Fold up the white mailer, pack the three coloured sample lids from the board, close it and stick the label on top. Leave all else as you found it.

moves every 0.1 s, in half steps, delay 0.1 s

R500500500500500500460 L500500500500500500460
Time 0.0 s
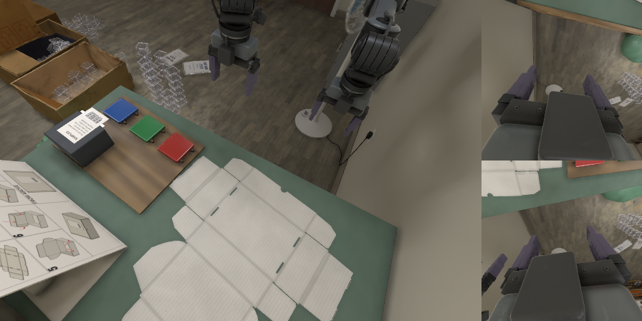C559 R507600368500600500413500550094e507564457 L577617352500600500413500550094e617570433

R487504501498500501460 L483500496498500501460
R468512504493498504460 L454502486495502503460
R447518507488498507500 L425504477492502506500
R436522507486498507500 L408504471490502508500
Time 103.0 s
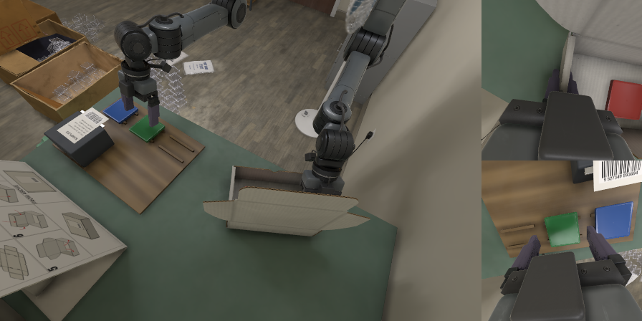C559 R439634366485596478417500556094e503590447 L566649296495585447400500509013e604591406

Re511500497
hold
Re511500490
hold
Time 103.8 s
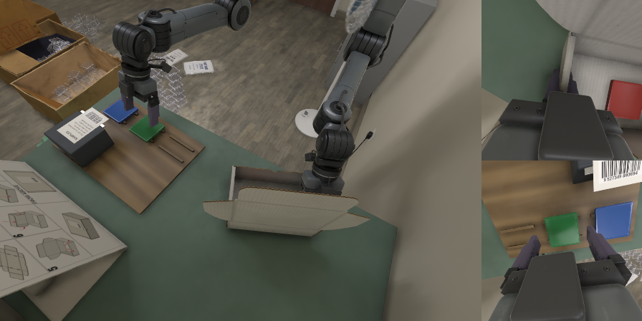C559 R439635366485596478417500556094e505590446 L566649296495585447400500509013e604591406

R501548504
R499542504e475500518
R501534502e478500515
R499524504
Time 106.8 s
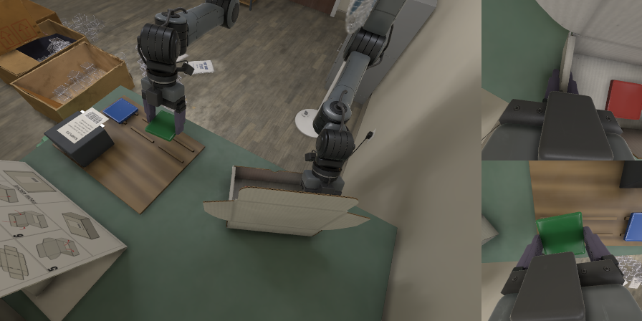C559 R466626348489597476408499539081e492591446 L566649296495585447400500509013e604591406

R592500439499486498500
R592500439500486500500
R594498439500486500500
R592496439500486498500
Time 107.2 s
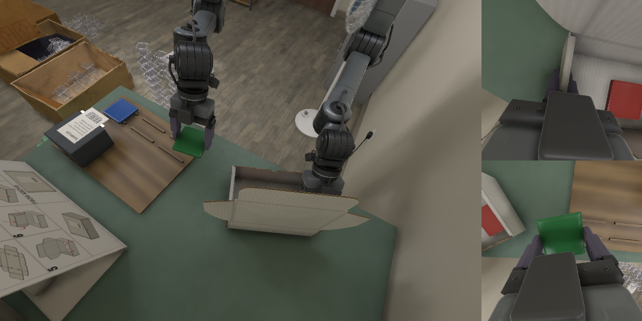C559 R486625334491597475404499529081e485592434 L566649296495585447400500509013e604591406

R592498439499486498500
R592498439499486498500
R592496439500488500500
R592498439500486500500
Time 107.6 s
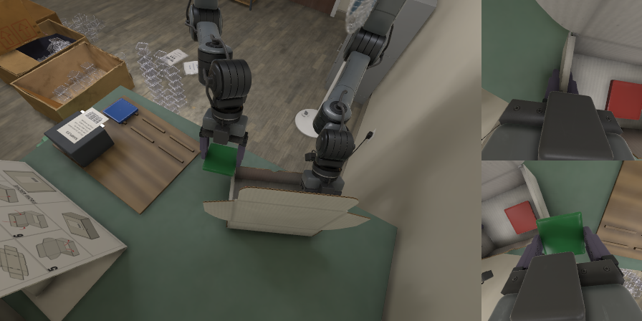C559 R507624321495597475402500519081e487591418 L566649296495585447400500509013e604591406

R589506440500484498500
R582524446500486498500
R561558462
R536584478498496500500
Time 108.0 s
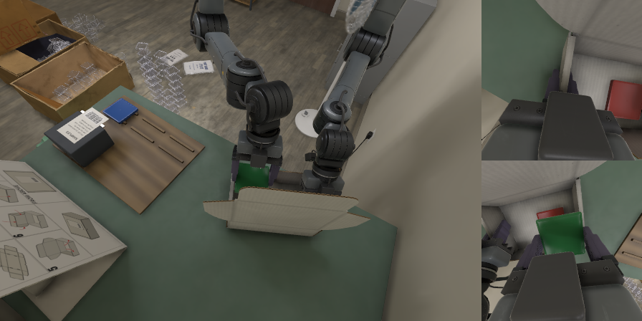C559 R525628308497597475400499509081e491587403 L566649296495585447400500509013e604591406

R516588494
R504578501
R497560503
R497540503500500500513
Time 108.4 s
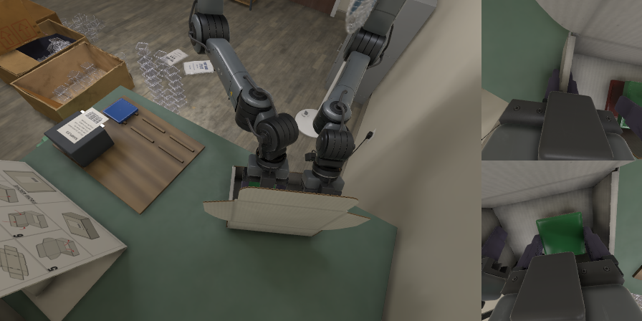C559 R529646306498597474400500508081e490586401 L566649296495585447400500509013e604591406

R499520504
hold
hold
hold
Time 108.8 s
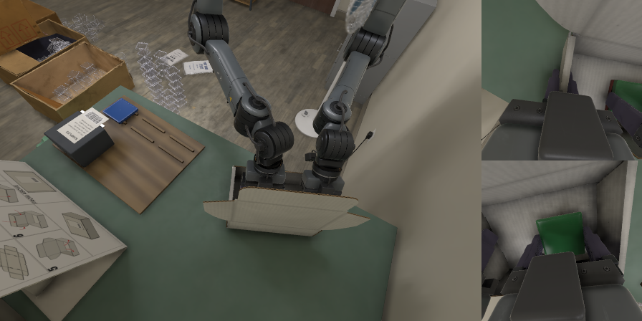C559 R529649306498597474400500508091e490586401 L566649296495585448400500509013e604591406

hold
hold
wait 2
Re509502506
Re520504511
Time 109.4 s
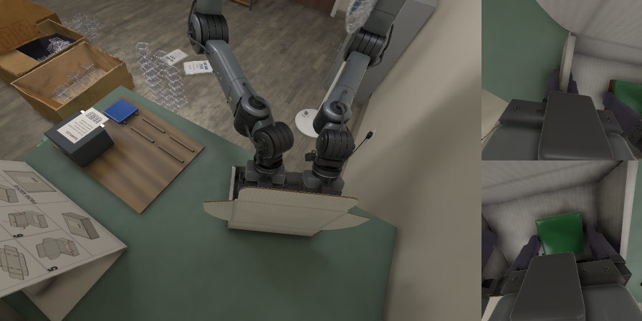C559 R528649306498597474400500508094e490586402 L566649296495585448400500509013e604591406

Re526506513
Re526504511
Re525502508
R500498500e525500506
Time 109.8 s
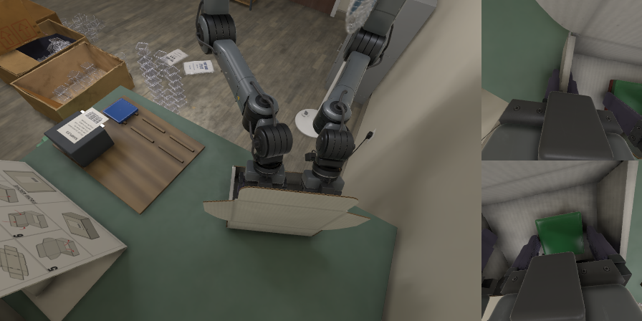C559 R528649306498597474400500508094e496587404 L566649296495585447400500509013e604591406

R501476504500504500500
R500446506500506500500
R491422510500508500500
R483410518500510500500
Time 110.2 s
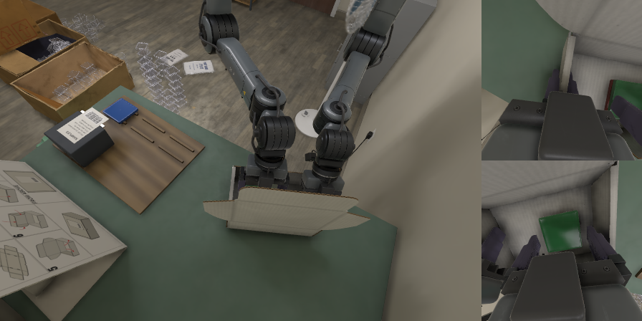C559 R528638307497596474401500512094e495588405 L566649296495585447400500509013e604591406

R458428535502512500500
R431454551502512500500
R414480563500512500500
R409496566500512500500
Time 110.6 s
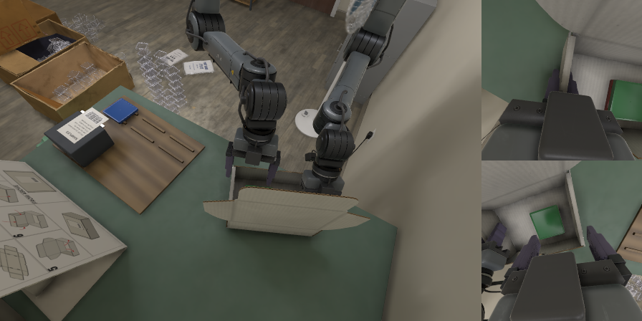C559 R514627317495596474402501521094e484590413 L566649296495585448400500509013e604591406

R409502566502510500500
R410502564502510500500
R408502563501510502500
R408502563500510502500
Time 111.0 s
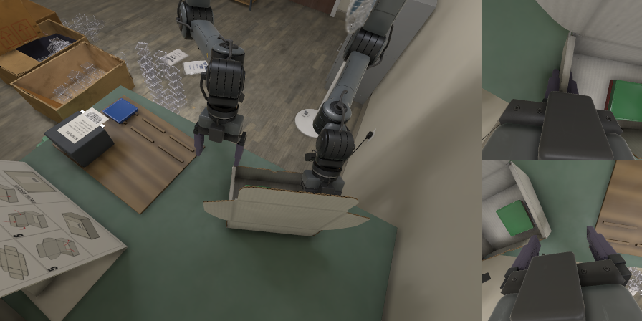C559 R494627330493597475404500528094e477591429 L566649296495585447400500509013e604591406

R410502562500510500500
R411502564502510500500
R410502564502510500500
R410502562500510500500
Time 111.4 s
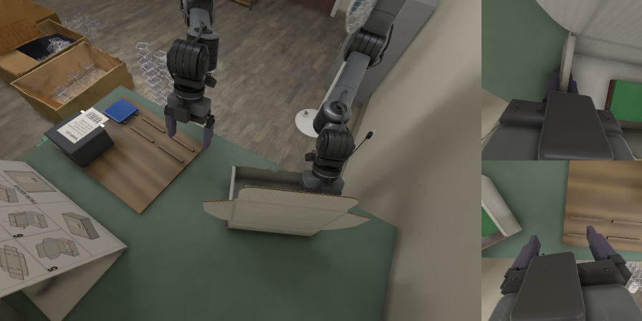C559 R474627344491597476406501535094e481591445 L566649296495585447400500509013e604591406

R410500562500510502500
R410500562500512502500
R410502562502512500500
R410502562502510500500
